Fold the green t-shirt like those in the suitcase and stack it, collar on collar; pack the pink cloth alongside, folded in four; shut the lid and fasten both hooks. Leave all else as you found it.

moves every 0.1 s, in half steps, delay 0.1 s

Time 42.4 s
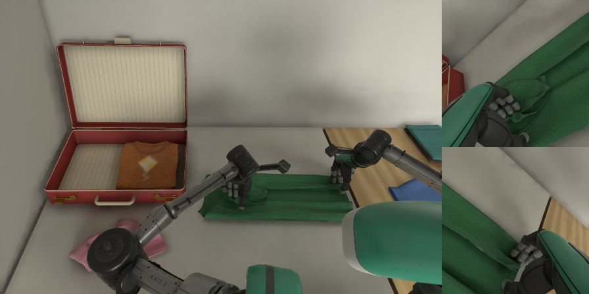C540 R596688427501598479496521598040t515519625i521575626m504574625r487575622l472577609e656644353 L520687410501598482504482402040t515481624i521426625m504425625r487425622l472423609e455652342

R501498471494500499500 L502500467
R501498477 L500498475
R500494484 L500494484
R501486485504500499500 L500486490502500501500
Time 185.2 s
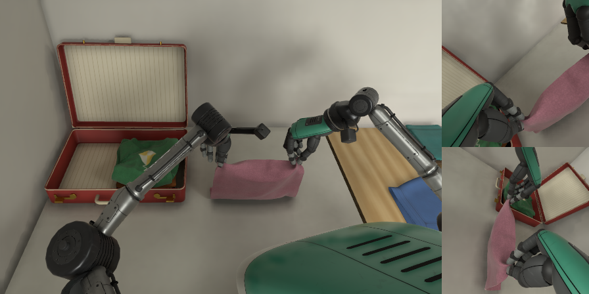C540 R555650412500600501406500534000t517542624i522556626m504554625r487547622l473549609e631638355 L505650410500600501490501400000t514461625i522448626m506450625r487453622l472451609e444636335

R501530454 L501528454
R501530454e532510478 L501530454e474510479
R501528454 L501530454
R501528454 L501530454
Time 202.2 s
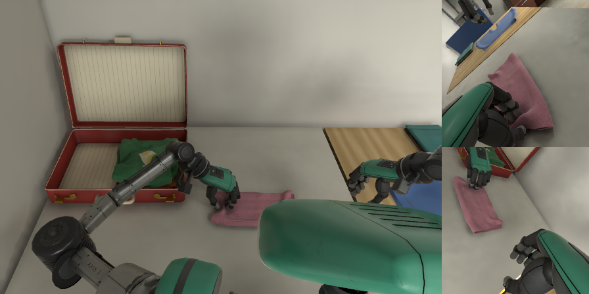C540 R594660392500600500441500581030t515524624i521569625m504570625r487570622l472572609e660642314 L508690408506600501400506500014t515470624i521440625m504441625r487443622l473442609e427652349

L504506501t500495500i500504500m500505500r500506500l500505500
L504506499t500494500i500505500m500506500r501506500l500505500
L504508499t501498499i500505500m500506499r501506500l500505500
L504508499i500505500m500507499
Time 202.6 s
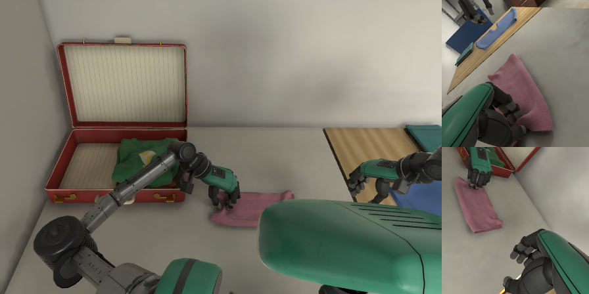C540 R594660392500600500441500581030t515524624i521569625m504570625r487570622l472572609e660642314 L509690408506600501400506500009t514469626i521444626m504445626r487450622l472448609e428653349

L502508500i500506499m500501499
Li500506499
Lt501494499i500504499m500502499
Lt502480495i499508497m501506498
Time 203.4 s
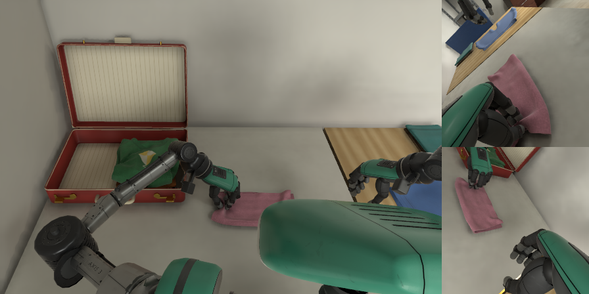C540 R594660392500600500441500581030t515524624i521569625m504570625r487570622l472572609e660642314 L510690408506600501400506500003t513467624i519449625m502449625r488453622l472451609e428653349

Lt507460480i499523489
L500504500m503513494
L500494500t507459480
L502482500i498524488m502514493
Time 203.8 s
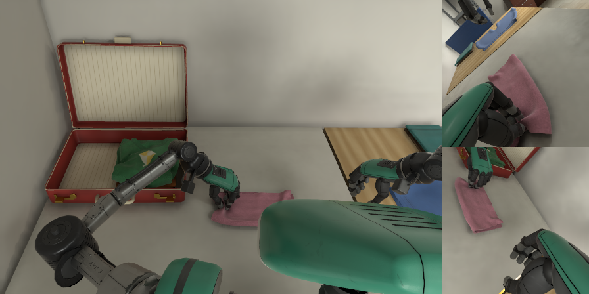C540 R594660392500600500441500581030t515524624i521569625m504570625r487570622l472572609e660642314 L510690409505600500400505500002t514466624i521449626m506450626r488453622l472451609e428653350

L503468497
L505456497t505460479
L508452498500498500500t506459479m501515492
L510454498500496500500
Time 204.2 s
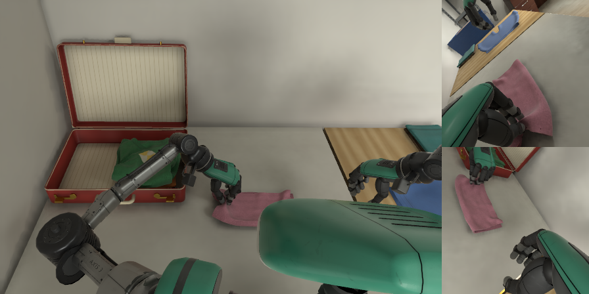C540 R594660393500600500441500581030t515524624i521569625m504570625r487570622l472572609e660642314 L511683408506600500400506499001t514465624i521448626m504450626r488453622l472451609e429652351

L510456498500494500500
L509460496500492500500i497526487
L509466496500492500500
L507476496
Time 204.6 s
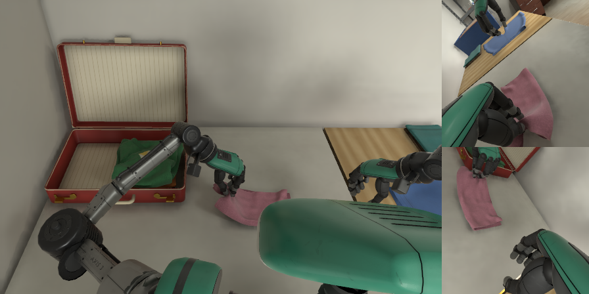C540 R594660393500600500441500581030t515524624i521569625m504570625r487570622l472572609e660642314 L513674408505600500400505494000t514465625i521449626m502451626r488453622l472451609e430650352

L504488499500498500500
hold
hold
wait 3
L506488499500498500500e501492504
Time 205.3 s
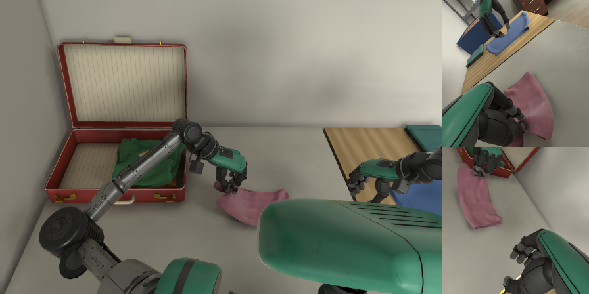C540 R594660393500600500441500581030t515524624i521569625m504570625r487570622l472572609e660642314 L513672408505600500400505493000t514465625i521449626m502451626r488453622l472451609e430650353

L512472499500496498500e504488507
L518456498500494498500
L521442495501492498500
L523434494501488496500
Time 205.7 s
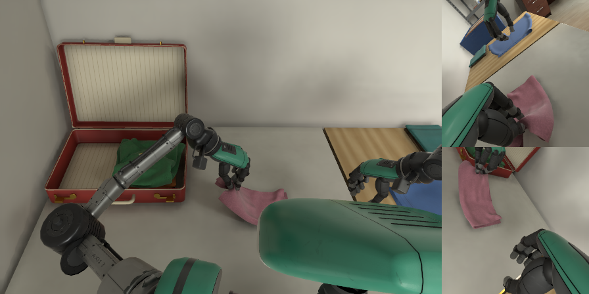C540 R594660393500600500441500581030t515524624i521569625m504570625r487570622l472572609e660642314 L516666408506600500401506490000t514465625i522449626m502451626r488453622l472451609e431648355

L521428495501486496500
L515428492501484496500
L510430491501482496500
L502436493501480496500
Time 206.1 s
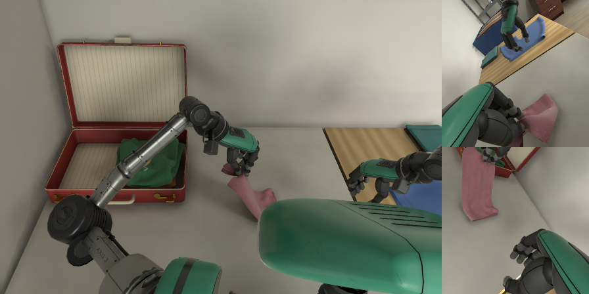C540 R594660393500600500441500581030t515524624i521569625m504570625r487570622l472572609e660642314 L520652407509600502402509481000t514465625i522449626m502451626r488453622l472451609e434645358

L496438493501478496500
L492442492501476496500
L486444491501474496500
L479446491501472498500
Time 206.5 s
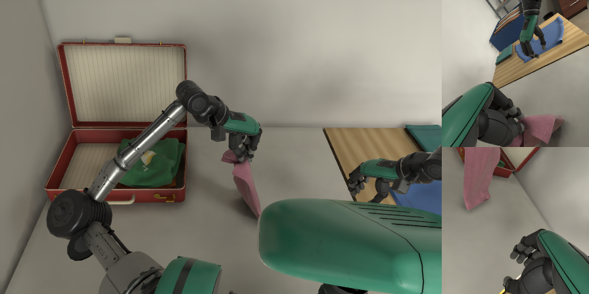C540 R594660393500600500441500581030t515524624i521569625m504570625r487570622l472572609e660642314 L520638405512599504407512465000t514465625i522449626m502451626r488453622l472451609e434641359

L475448490501470498500e487476487
L471450491501468498500e484476483
L465454490501468498500e480478478
L463460490503470497500e483484479
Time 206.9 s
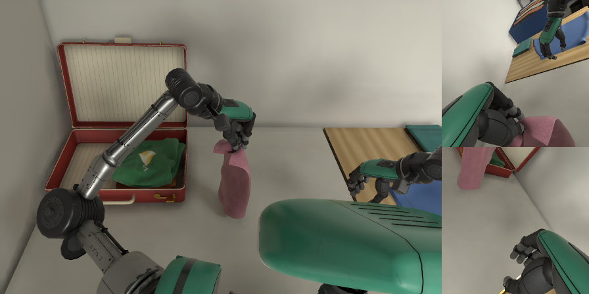C540 R594661393500600500441500581030t515524624i521569625m504570625r487570622l472572609e660642314 L515627404512599508417515446000t513465624i522449626m502450626r488453622l472451609e431636356

L465468490501472498500e485486481
L471480492500478498500
L479484497502484500500
L487492499
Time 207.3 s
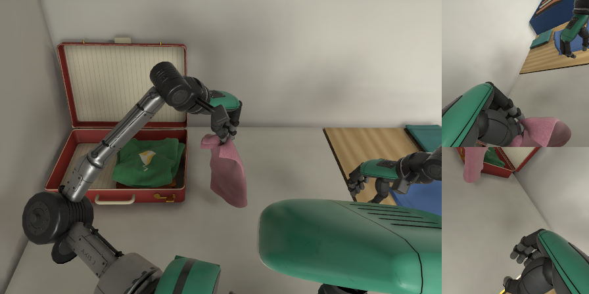C540 R594660393500600500441500581030t515524624i521569625m504570625r487570622l472572609e660642314 L508620402513599512430517430000t512464624i522450626m502450627r488453622l472451609e428633352

L496496499m504514492
L500500500500500500500
hold
hold
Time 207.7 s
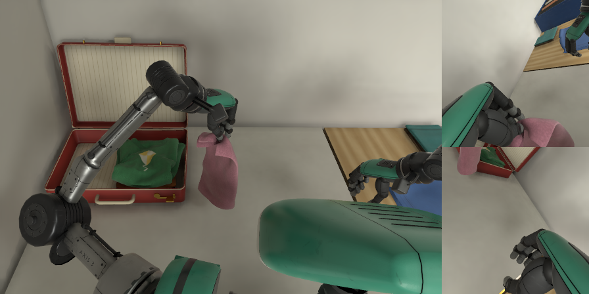C540 R594660393500600500441500581030t515524624i521569625m504570625r487570622l472572609e660642314 L506619402512598513433517428000t512464624i522450626m502450627r488453622l472451609e427632351

hold
hold
hold
hold
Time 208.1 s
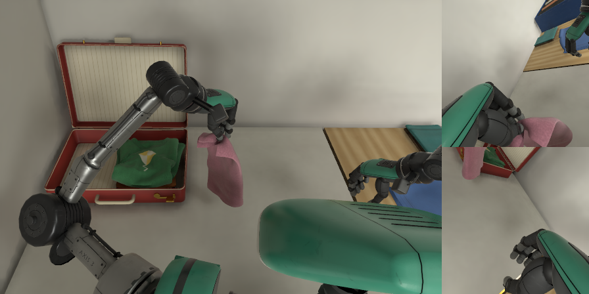C540 R594660393500600500441500581030t515524624i521569625m504570625r487570622l472572609e660642314 L506619402512598513433517428000t512464624i522450626m502450627r488453622l472451609e427632351

hold
L500498498
hold
hold
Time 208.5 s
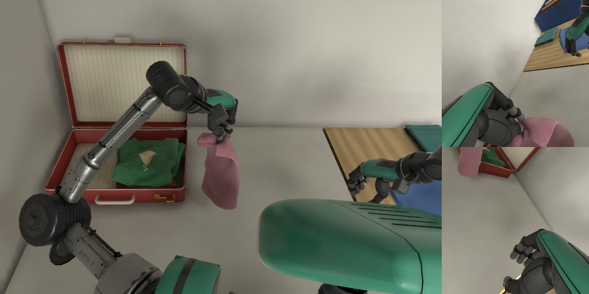C540 R594660393500600500441500581030t515524624i521569625m504570625r487570622l472572609e660642314 L506619402512598513433517428000t512464624i522450626m502450627r488453622l472451609e427632351

L493498498500496500500
L485498497500494500500
L474498496500492500500
L468498495500490500500
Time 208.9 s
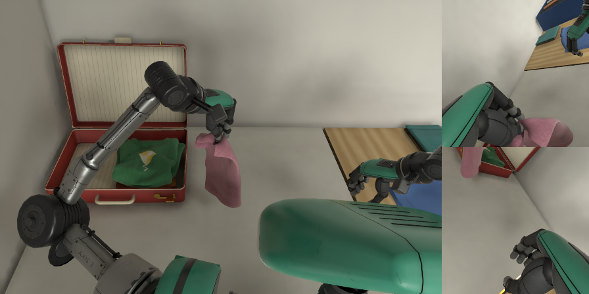C540 R594660393500600500441500581030t515524624i521569625m504570625r487570622l472572609e660642314 L505619402511598513434517427000t512464624i522450626m502450627r488453622l472451609e426632350

L462498495500486500500
L455498494500484500500
L449498494500484500500
L443496493500482500500
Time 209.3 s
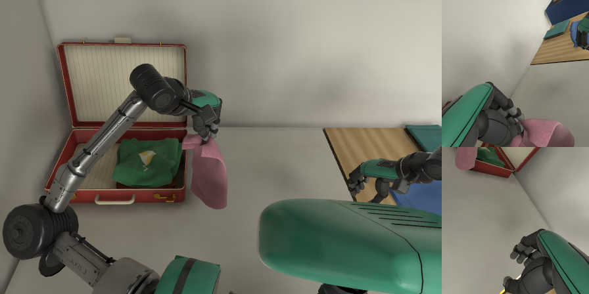C540 R594660393500600500441500581030t515524624i521569625m504570625r487570622l472572609e660642314 L496619401510598514442518421000t511464624i522450626m502450627r488453622l472451609e423632344

L437496495502480500500t509460479
L433498494502478500500
L429498495500478500500
L429498496500478500500
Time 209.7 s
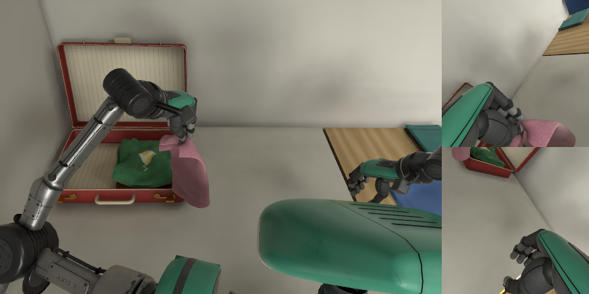C540 R594660393500600500441500581030t515524624i521569625m504570625r487570622l472572609e660642314 L483618400509598517454519413000t511464624i522450625m502449627r488453622l472451609e417632332

L430498498502478500500
L430498498502480500500
L432498500500482500500
L432498500500482500500
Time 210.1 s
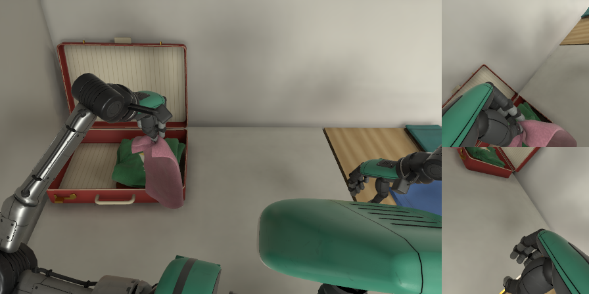C540 R594660393500600500441500581030t515524624i521569625m504570625r487570622l472572609e660642314 L468618399506598519468520407000t510464624i521451625m502449627r488453622l472451609e414631320

L435498501502482500500
L435498503502484500500
L435500503502486500500e498504474
L433500506502486500500e499504478
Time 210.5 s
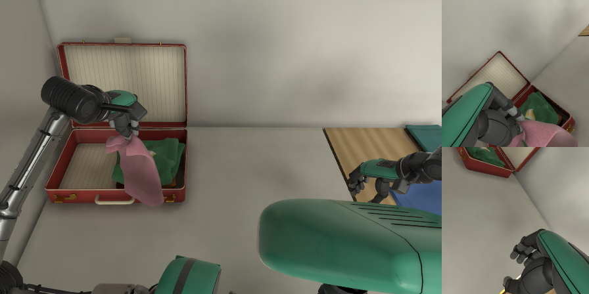C540 R594660393500600500441500581030t515524624i521569625m504570625r487570622l472572609e660642314 L453618400504598520480520404000t510464624i521451625m502449627r488453622l472451609e413630311

L431498513502486501500
L428500517500486502500
L426500524502486500500
L425502530502486500500
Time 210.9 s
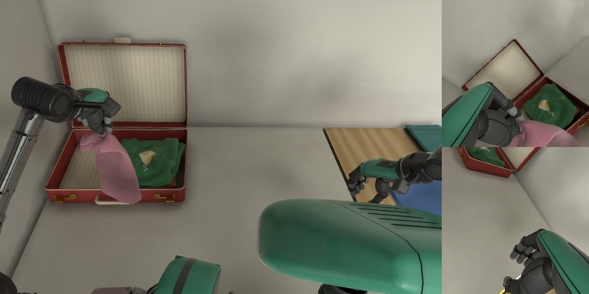C540 R594660393500600500441500581030t515524624i521569625m504570625r487570622l472572609e660642314 L438618402502598521489521403000t510464624i521451625m502448627r488453622l472451609e413631308

L426502536502488500500
L432502541502490501500
L441502545502490501500
L450502547502490501500
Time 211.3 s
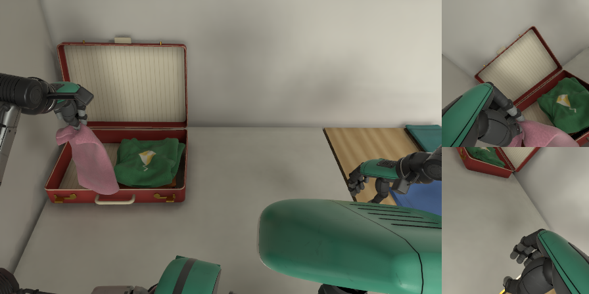C540 R594660393500600500441500581030t515524624i521569625m504570625r487570622l472572609e660642314 L422619409501598522498522402000t509464624i521452625m502448628r488453622l472451609e413630310

L460502549504492501500
L469504551504494501500
L479506557504494501500
L482508562504496501500
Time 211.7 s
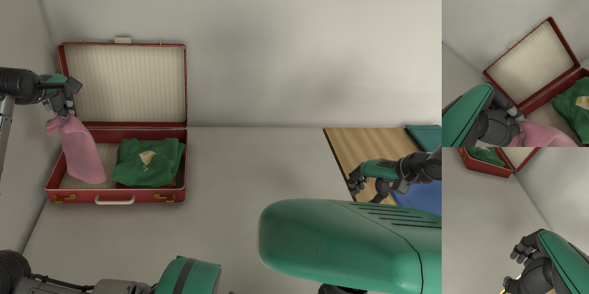C540 R594660393500600500441500581030t515524624i521569625m504570625r487570622l472572609e660642314 L413620420499597524503524403000t509463624i521452625m502448628r488453622l472451609e414631319

L485512567506496501500
L486516569506496501500
L486520569506496501500
L487520567
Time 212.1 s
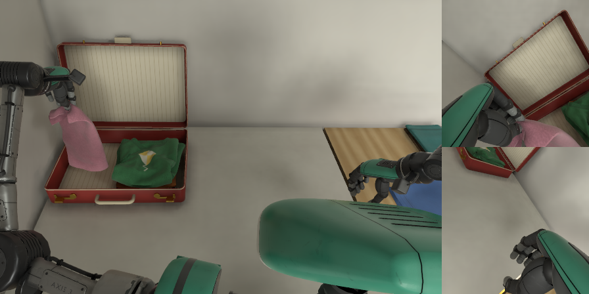C540 R594660393500600500441500581030t515524624i521569625m504570625r487570622l472572609e660642314 L409623434499596527506527404000t509463624i521452625m502448628r488453622l472451609e417633331

L490520562504498501500
L495518555
L497518546e516496531
L497518538e514496525
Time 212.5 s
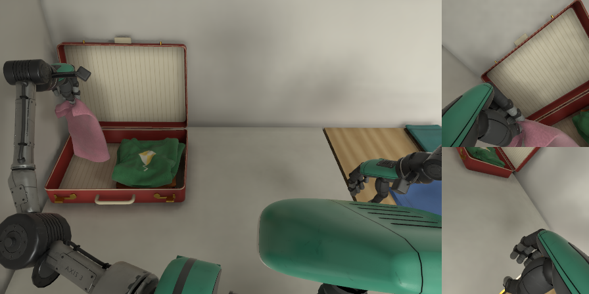C540 R594660393500600500441500581030t515524624i521569625m504570625r487570622l472572609e660642314 L407628447498596529507529404000t509463624i521452625m502448628r488453622l472451609e421635342

L497516532
L498518527
L499514521
L499510515
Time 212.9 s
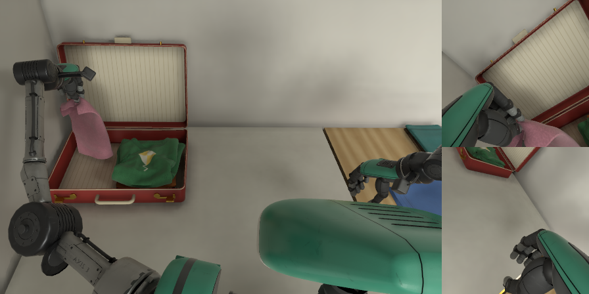C540 R594660393500600500441500581030t515524624i521569625m504570625r487570622l472572609e660642314 L406632455498596529507529404000t509463624i521452625m502448628r488453622l472451609e424634347

L499504506
hold
L500498500
hold
